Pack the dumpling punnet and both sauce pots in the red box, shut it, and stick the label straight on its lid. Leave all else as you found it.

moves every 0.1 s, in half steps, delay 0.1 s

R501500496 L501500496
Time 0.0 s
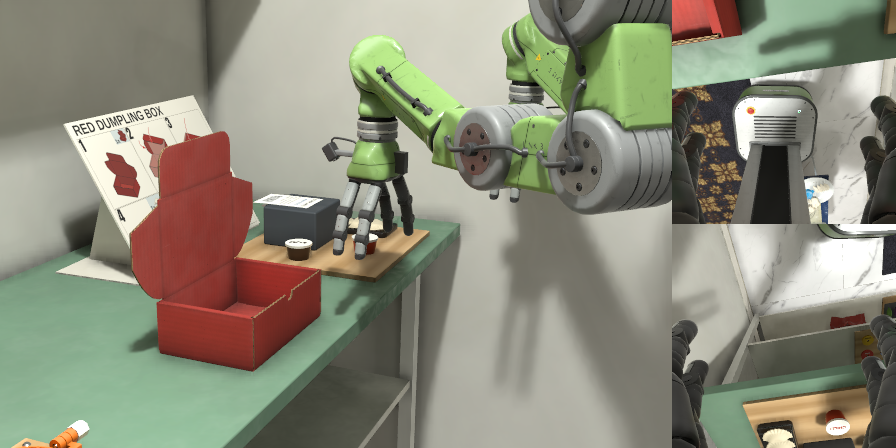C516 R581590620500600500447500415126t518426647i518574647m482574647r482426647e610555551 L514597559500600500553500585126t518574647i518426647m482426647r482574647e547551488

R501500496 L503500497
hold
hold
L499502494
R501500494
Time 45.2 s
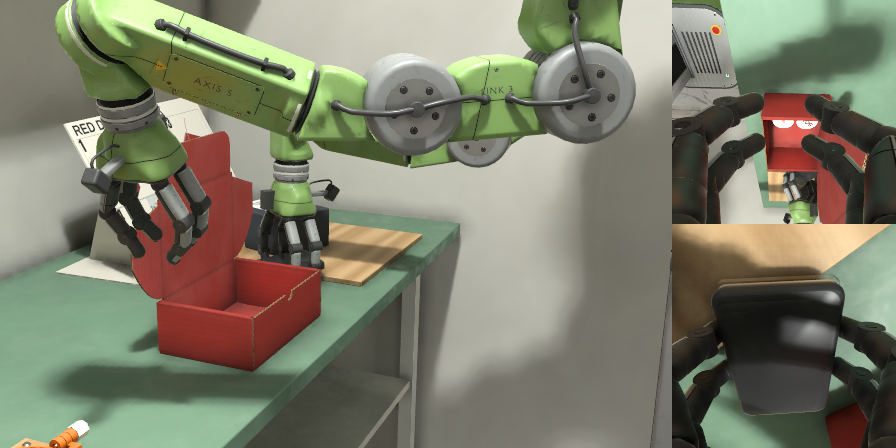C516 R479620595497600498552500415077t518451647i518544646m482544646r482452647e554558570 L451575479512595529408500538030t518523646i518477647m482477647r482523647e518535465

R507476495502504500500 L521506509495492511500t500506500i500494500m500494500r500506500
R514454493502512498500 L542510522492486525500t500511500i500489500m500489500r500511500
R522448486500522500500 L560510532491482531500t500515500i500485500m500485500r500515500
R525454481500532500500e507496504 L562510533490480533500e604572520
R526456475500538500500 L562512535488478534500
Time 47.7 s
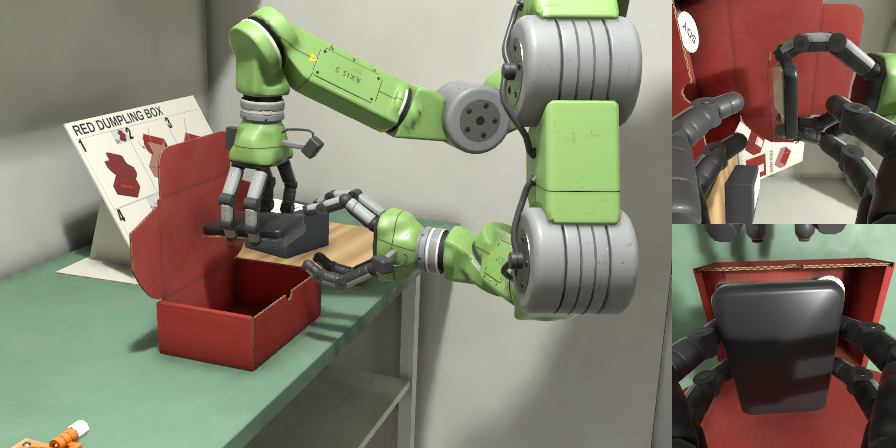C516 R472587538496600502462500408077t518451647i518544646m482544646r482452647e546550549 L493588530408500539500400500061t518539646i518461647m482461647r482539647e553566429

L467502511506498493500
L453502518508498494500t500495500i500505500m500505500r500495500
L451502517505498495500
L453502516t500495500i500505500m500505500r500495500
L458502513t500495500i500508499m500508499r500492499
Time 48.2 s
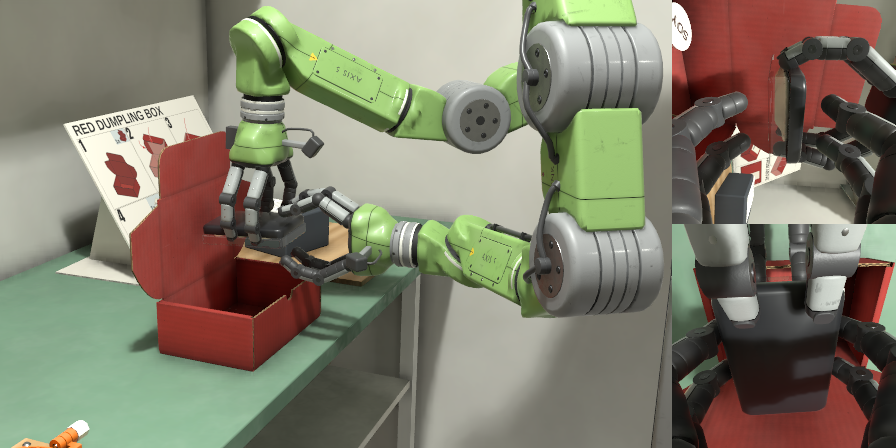C516 R472587538495600502462500408077t518451647i518544646m482544646r482452647e546550549 L484588534407502537496400496054t518535646i518465647m482465647r482535647e559568434

L470502507t500499500i500501500m500501500r500499500
hold
Li500498500m500498500r500502500
hold
hold
L498502498
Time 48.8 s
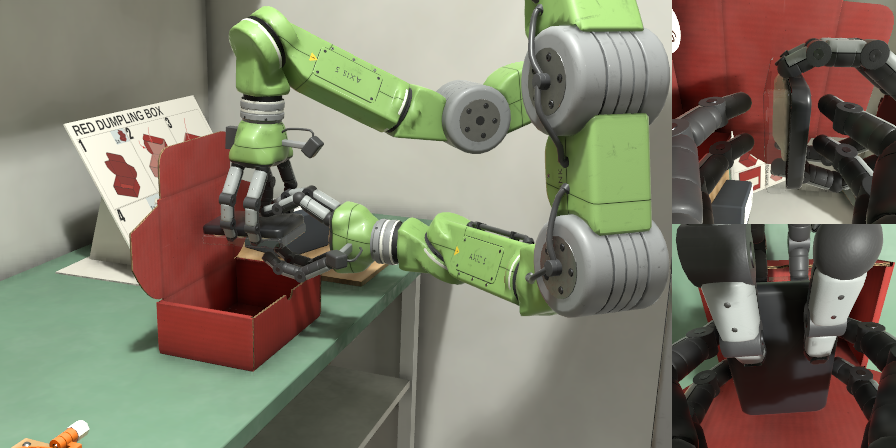C516 R472587538495600502462500408077t518451647i518544646m482544646r482452647e546550549 L479588536407503537496400496050t518533646i518467647m482467647r482533647e562569439

Lt500497500i500503500m500503500r500497500
Lt500492500i500508500m500508500r500492500
Lt500488500i500512500m500512500r500488500
Lt500488500i500512500m500512500r500488500
Lt500488500i500512500m500512500r500488500
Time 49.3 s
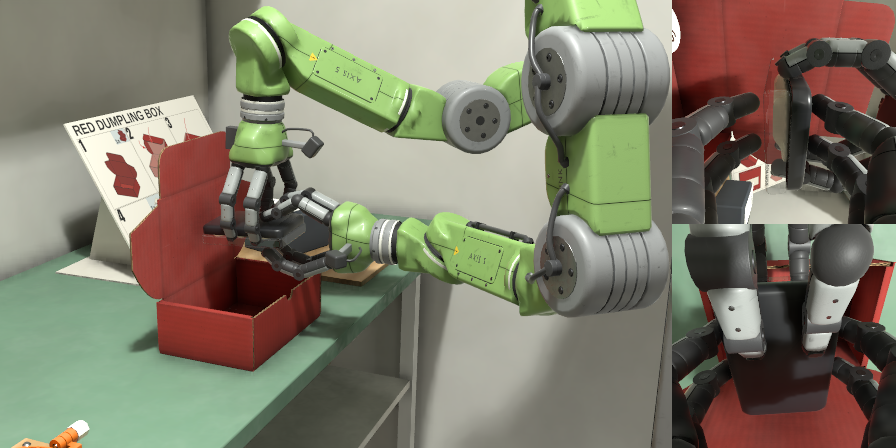C516 R472587538496600502462500408077t518451647i518544646m482544646r482452647e546550549 L479588536407503537496400496032t518524647i518476647m482476647r482525647e562569439

Lt500497499i500504499m500504499r500496499
Lt500493497i500511496m500511496r500490496
Lt500487494i500519491m500519491r500482492
Lt500485494i500522491m500522491r500479491
Li500521491
Li500520492m500520492
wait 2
Rt500506500i500489499m500489499r500514499
Rt500499500i500500501m500500501r500500501
Ri500501500m500501500r500499500
Rt500498500i500501500m500502500r500499500
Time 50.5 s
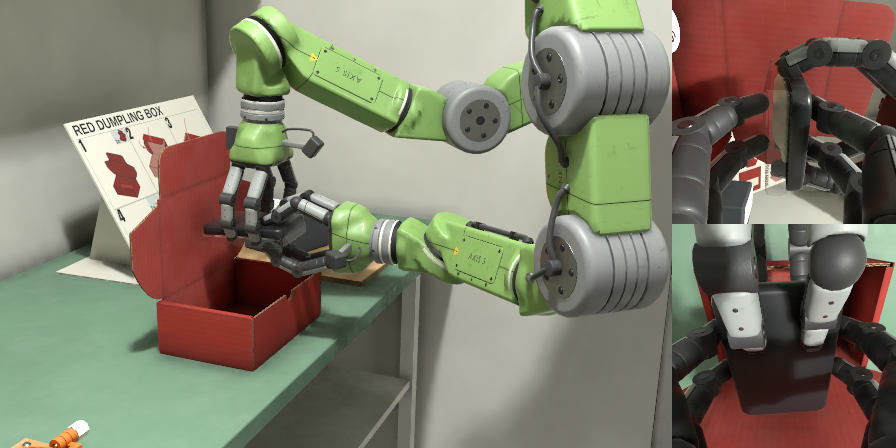C516 R472587538495600502462500408081t518449647i518546647m482547647r482450647e546550549 L479588536407503537496400496022t518519646i518481646m482481646r482519646e562569439

Rt500498500i500502500m500502500r500499500
Rt500497500i500502500m500502500r500498500
Rt500493500i500511500m500510500r500492500
Rt500488500i500515500m500515500r500487500
Rt500492500r500491500
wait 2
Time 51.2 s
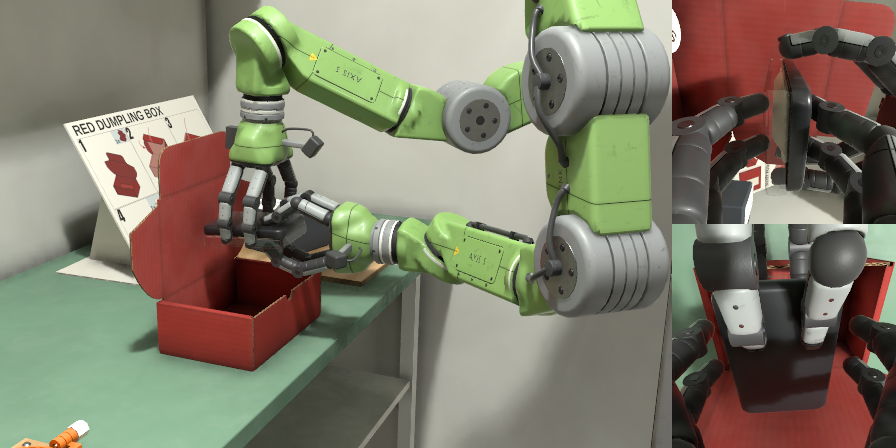C516 R472587538495600502462500408105t518438647i518559647m482560647r482439647e546549549 L479588536407503537495400496022t518519646i518481646m482481646r482519646e562569439

hold
hold
hold
R500490498
R500470498
